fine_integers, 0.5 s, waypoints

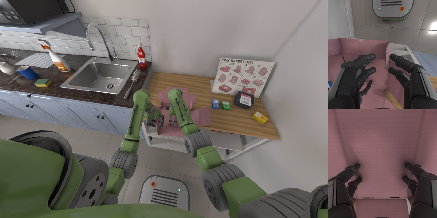R 574 24 817, 0 1 -100, -100 -7 0, 100, tips 19 -58 147, 18 58 146, -18 58 147, -18 -59 146. L 463 118 894, 2 -28 -96, -6 96 -28, 30, tips 19 23 147, 18 -23 147, -18 -23 146, -18 23 147. Base. Camera 104 14 1540, 60 10 -80, 17 -99 0
57383,2432,81659,-22922,21463,93,9999,1855,-5761,14664,1842,5838,14641,-1842,5786,14654,-1842,-5909,14615,46264,11783,89402,-911,31015,-4367,3022,1879,2333,14688,1842,-2289,14651,-1842,-2326,14646,-1842,2299,14665,0,0,0

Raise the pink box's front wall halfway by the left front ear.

56940,2195,80391,-22944,21514,69,10464,1856,-5857,14665,1842,6310,14606,-1842,5824,14689,-1842,-6020,14713,46488,11826,86457,-917,31027,-4364,3023,1873,2283,14715,1842,-2268,14694,-1842,-2297,14638,-1842,2332,14682,9,-4,0
